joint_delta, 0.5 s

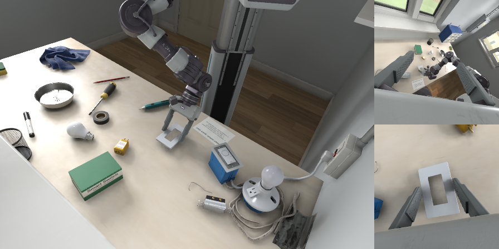R joints 37 52 -94 109 -38 -78 -14, 363 -347 33, 41 -40 -82, -71 -71 0, 72. L joints 136 22 -122 85 9 50 -34, 509 -95 719, -9 -86 -50, -92 -12 36, 104. Torso joints 846. Camera 976 -456 697, -70 18 -70, 14 98 11

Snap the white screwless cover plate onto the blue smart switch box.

R349507767549338458492491 L499499500498500501500500
